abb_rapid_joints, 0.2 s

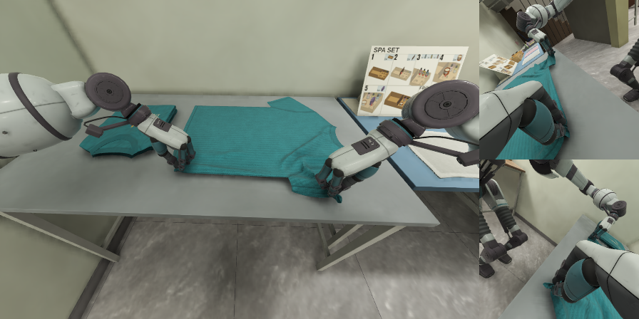R joints 108 76 -70 127 116 -70 -52, 516 -243 855, -1 0 -100, -14 99 0, 0, tips 21 45 154, 30 63 155, 7 63 154. L joints 121 68 -86 117 113 -63 -47, 607 212 836, 0 0 -100, 0 100 0, 0, tips 20 -45 153, 30 -63 155, 7 -62 154. Torso joints 274. Base. Head 2 46. Camera 260 3 1224, 70 3 -72, 4 -100 0
T_ROB_R: MoveAbsJ [107.8,76.2,-69.8,127.0,116.4,-70.2,-52.0], vmax, fine, tool0;
T_ROB_R: g_MoveTo 0.0;
T_ROB_R: Set_thumb [21.0,45.4,153.8];
T_ROB_R: Set_index [29.6,63.3,155.1];
T_ROB_R: Set_middle [6.7,62.9,153.6];
T_ROB_L: MoveAbsJ [120.5,67.5,-85.8,117.3,113.2,-62.8,-46.8], vmax, fine, tool0;
T_ROB_L: g_MoveTo 0.0;
T_ROB_L: Set_thumb [20.1,-45.0,153.0];
T_ROB_L: Set_index [30.0,-62.9,155.0];
T_ROB_L: Set_middle [7.0,-62.2,153.8];
Set_torso [273.7];
Set_base [0.0,0.0,0.0];
Set_head [2.2,45.9];

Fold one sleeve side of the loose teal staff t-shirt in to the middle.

T_ROB_R: MoveAbsJ [106.0,78.6,-70.0,129.5,115.7,-68.3,-52.3], vmax, fine, tool0;
T_ROB_R: Set_thumb [26.2,82.4,137.7];
T_ROB_R: Set_index [28.3,37.8,143.1];
T_ROB_R: Set_middle [7.0,52.4,148.0];
T_ROB_L: MoveAbsJ [120.0,68.5,-85.8,118.9,112.7,-62.2,-46.4], vmax, fine, tool0;
T_ROB_L: Set_thumb [25.3,-80.2,138.2];
T_ROB_L: Set_index [28.6,-38.5,142.8];
T_ROB_L: Set_middle [6.5,-52.4,148.1];
Set_base [-0.1,0.0,0.0];
